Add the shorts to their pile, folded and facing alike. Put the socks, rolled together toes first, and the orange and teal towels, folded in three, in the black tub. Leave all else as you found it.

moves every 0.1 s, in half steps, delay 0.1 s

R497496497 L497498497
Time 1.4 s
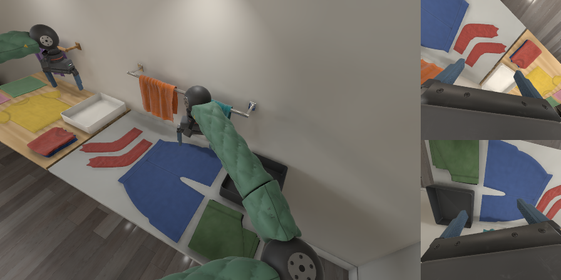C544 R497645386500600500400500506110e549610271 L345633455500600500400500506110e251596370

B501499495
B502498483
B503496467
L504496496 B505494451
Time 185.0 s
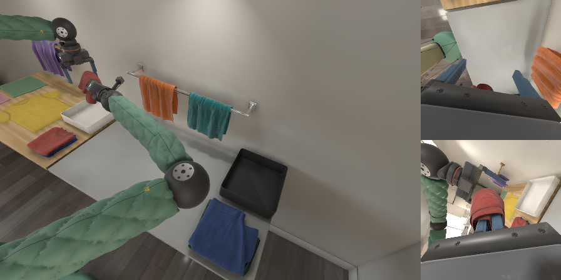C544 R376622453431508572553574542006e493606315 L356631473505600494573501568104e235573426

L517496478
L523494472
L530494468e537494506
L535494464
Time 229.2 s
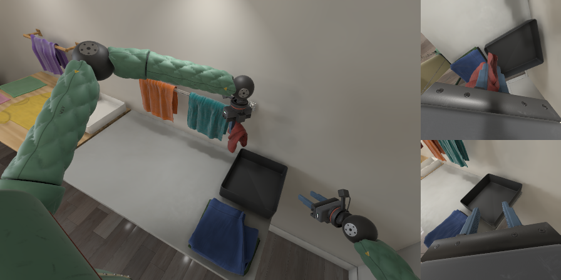C544 R613673354473550582595500531050e637629183 L539647411501600497594500534013e412573402

L541554488503530500500
L538556491503530500500
L534560492503528500500
L534564492500526500500
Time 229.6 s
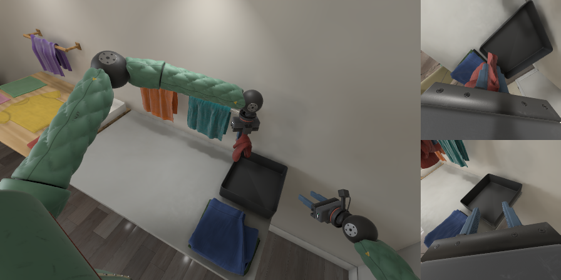C544 R613673353473550582595500531050e637629183 L549659409500600500599500513013e423580403

L533566494500526500500
L531570495500528500500
L530572496501528499500e555552500
L528578498500528497500
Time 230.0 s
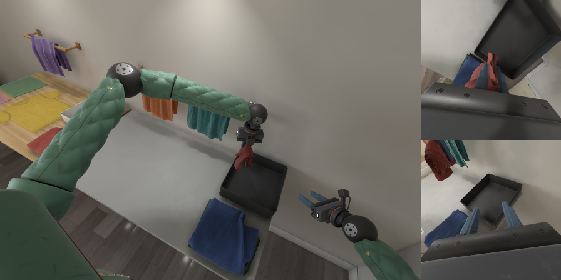C544 R613673353473550582595500531050e637629183 L557673408499600500600501494013e432589404

L530578499501528499500
L525576503500526500504
L523576503500526500500
L518576507500526497500
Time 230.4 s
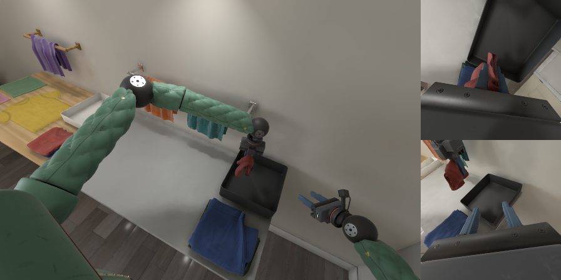C544 R613673353473550582595500531050e637629183 L563690408499600500597501474013e440600404

L515578510501526499500
L511574514501524499500
L510572516500516500500
L508570520
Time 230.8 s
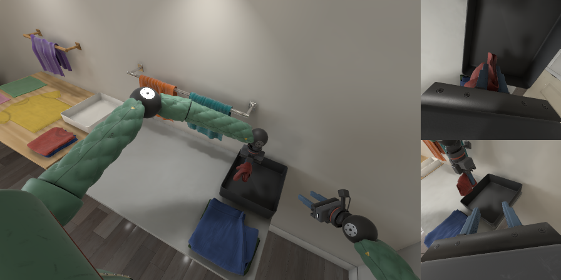C544 R613673353473550582595500531050e637629183 L567705410500600500591500459013e446611404

L509572524
L511572526
L509564524
L508556523
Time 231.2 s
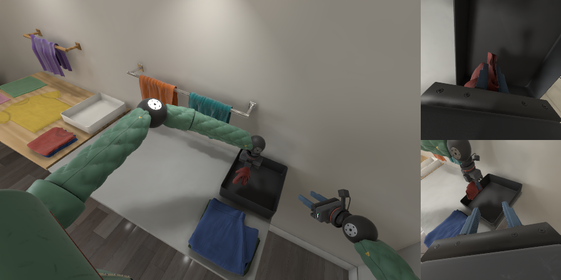C544 R613673353473550582595500531050e637629183 L570722415499600499589500455013e451622403

L505540517e537540484
L504526510
L500510506
hold
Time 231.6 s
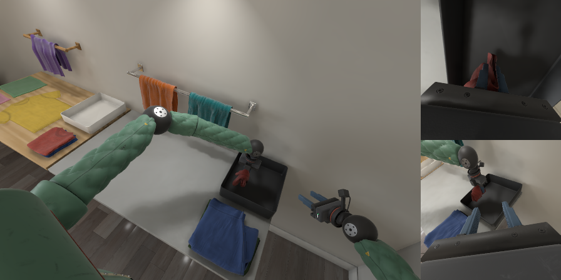C544 R613673353473550582595500531050e637629183 L572732419500600500589500455013e454628402

L497496500
hold
hold
hold
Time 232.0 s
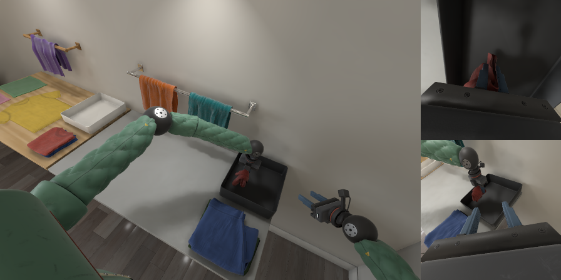C544 R613673353473550582595500531050e637629183 L572733419500600500589500455013e455629401

hold
L499496499
hold
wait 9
L497502500
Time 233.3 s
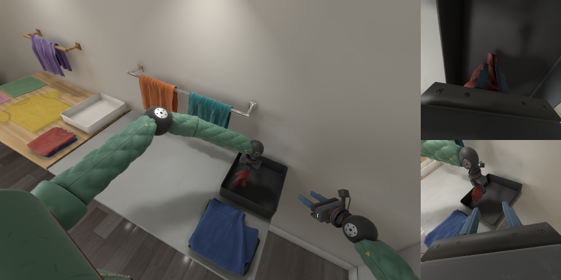C544 R613673353473550582595500531050e637629183 L572733419500600500589500455013e455629401

L497506500
L496510499
L496508499
L496508499
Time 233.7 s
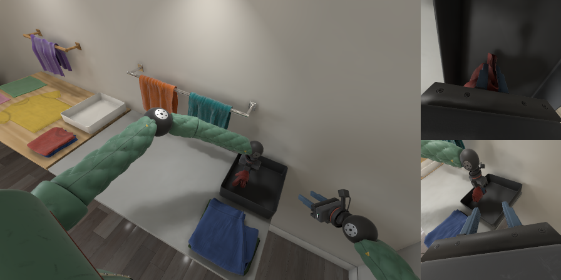C544 R613673353473550582595500531050e637629183 L572735419500600500589500455013e455630401

L496506499
L496508499501502499500
L494508500
L493508501
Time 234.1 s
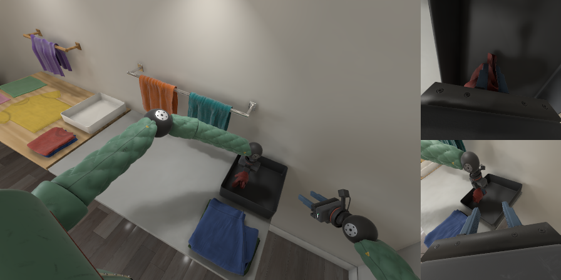C544 R613673353473550582595500531050e637629183 L571737419500600500589500455013e455631401

L493506501
L493508501
L490506501
L487504504
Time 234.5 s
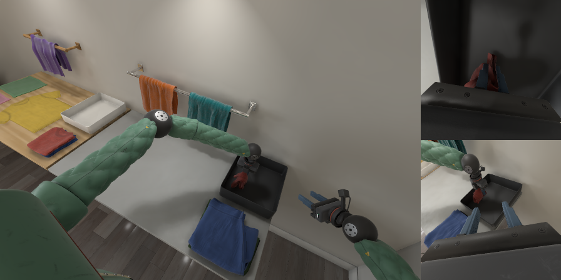C544 R613673353473550582595500531050e637629183 L571740420500600500589500455013e455633401

L487500504
L487500504
L487502504
L487502504
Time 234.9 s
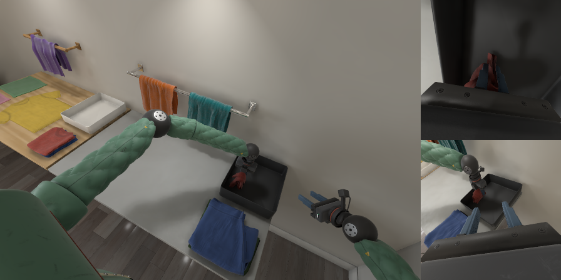C544 R613673353473550582595500531050e637629183 L568741421500600500589500455013e453633402

L487502504
L487500504
L487500504
L487500504
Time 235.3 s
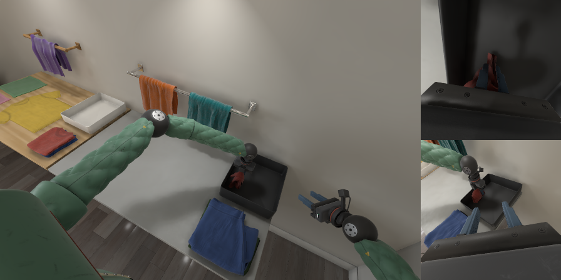C544 R613673353473550582595500531050e637629183 L566742422500600500589500455013e451633403

L487502504
L487502504
L487502504
L487500504501500501500
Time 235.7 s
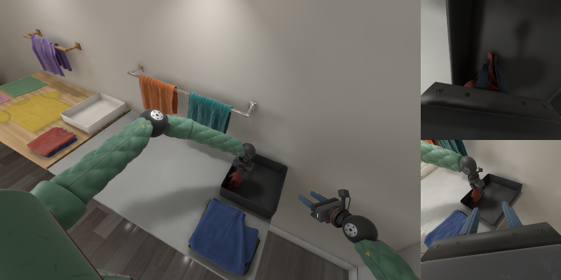C544 R613673353473550582595500531050e637629183 L564743423500600500589500455013e450634403

L487500504
L487500504501500504500
L487502504501500504500
L487502504501500504500
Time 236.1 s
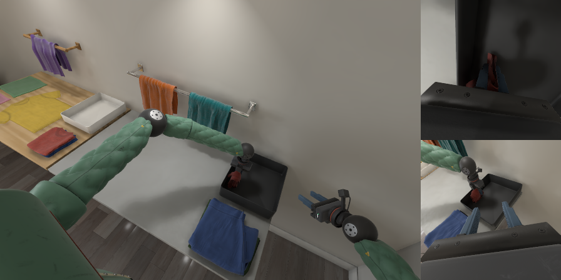C544 R613673353473550582595500531050e637629183 L562744424498600501589502455013e449634404

L486502505503502503500
L487502504503502503500
L487504504504500507500
L487504504508500514500
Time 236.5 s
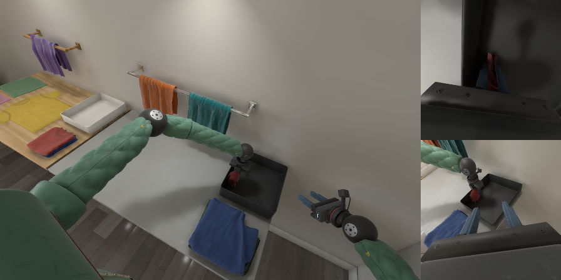C544 R613673353473550582595500531050e637629183 L560745425496600503589505455013e449634404

L489502503511500520500
L493500501511500523500
L494498500512500524500
L494496500512502524500
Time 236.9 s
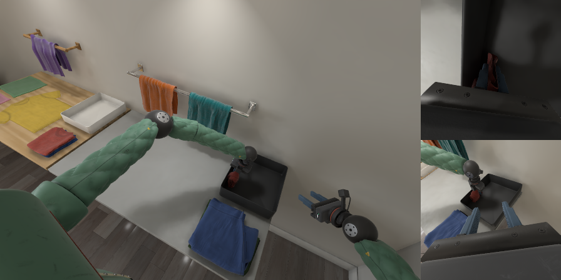C544 R613673353473550582595500531050e637629183 L558746426482598509587521456013e455633401

L496496501512500524500
L497496500512500524500
L496498499514500526500
L497498500515500524500
